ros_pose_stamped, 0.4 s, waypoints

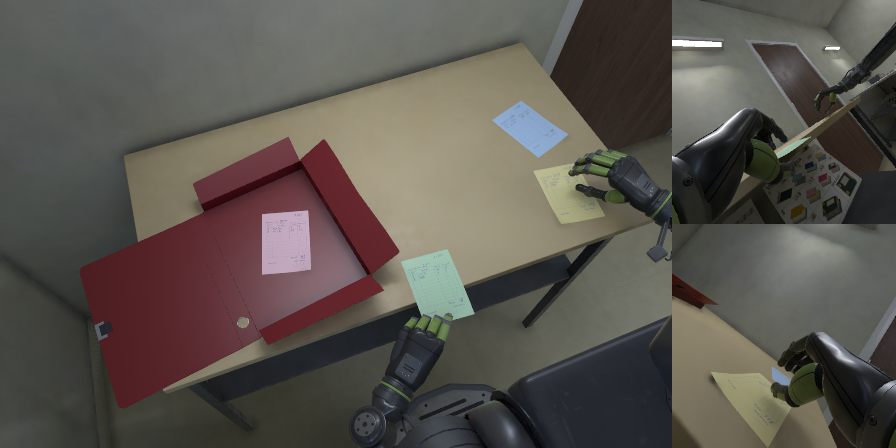R 439 -334 43, 71 35 -61, 54 28 79, 26, tips 15 26 125, 21 67 125, 4 67 125, -12 68 122, -28 70 109. L 269 56 3, 51 -70 -51, -30 41 -86, 19, tips 15 -23 125, 16 -71 125, 6 -44 74, -10 -40 66, -21 -39 59. Base. Camera 48 313 904, 48 -15 -86, -35 -94 -4
right_pose: {position: {x: 0.4393, y: -0.3337, z: 0.0429}, orientation: {x: 0.469, y: 0.765, z: 0.374, w: 0.234}}
right_gripper: {position: 0.0264}
right_thumb: {thumb_x: 0.0153, thumb_y: 0.0261, thumb_z: 0.1246}
right_index: {index_x: 0.0210, index_y: 0.0674, index_z: 0.1254}
right_middle: {middle_x: 0.0040, middle_y: 0.0675, middle_z: 0.1250}
right_ring: {ring_x: -0.0124, ring_y: 0.0679, ring_z: 0.1218}
right_little: {little_x: -0.0276, little_y: 0.0697, little_z: 0.1090}
left_pose: {position: {x: 0.2692, y: 0.0555, z: 0.0032}, orientation: {x: -0.270, y: 0.825, z: -0.473, w: 0.153}}
left_gripper: {position: 0.0190}
left_thumb: {thumb_x: 0.0153, thumb_y: -0.0232, thumb_z: 0.1246}
left_index: {index_x: 0.0156, index_y: -0.0705, index_z: 0.1254}
left_middle: {middle_x: 0.0064, middle_y: -0.0438, middle_z: 0.0739}
left_ring: {ring_x: -0.0098, ring_y: -0.0401, ring_z: 0.0659}
left_little: {little_x: -0.0215, little_y: -0.0387, little_z: 0.0594}
base: {forward: 0.0000, left: 0.0000, turn_left: 0.000}

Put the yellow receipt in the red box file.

right_pose: {position: {x: 0.4405, y: -0.3330, z: 0.0418}, orientation: {x: 0.469, y: 0.765, z: 0.374, w: 0.234}}
right_index: {index_x: 0.0210, index_y: 0.0671, index_z: 0.1254}
right_middle: {middle_x: 0.0040, middle_y: 0.0671, middle_z: 0.1255}
right_ring: {ring_x: -0.0125, ring_y: 0.0678, ring_z: 0.1218}
right_little: {little_x: -0.0276, little_y: 0.0696, little_z: 0.1090}
left_pose: {position: {x: 0.2747, y: 0.0540, z: 0.0027}, orientation: {x: -0.270, y: 0.825, z: -0.473, w: 0.153}}
left_gripper: {position: 0.0188}
left_thumb: {thumb_x: 0.0153, thumb_y: -0.0234, thumb_z: 0.1245}
left_index: {index_x: 0.0155, index_y: -0.0710, index_z: 0.1254}
left_middle: {middle_x: 0.0064, middle_y: -0.0438, middle_z: 0.0746}
left_ring: {ring_x: -0.0098, ring_y: -0.0402, ring_z: 0.0661}
left_little: {little_x: -0.0211, little_y: -0.0396, little_z: 0.0588}
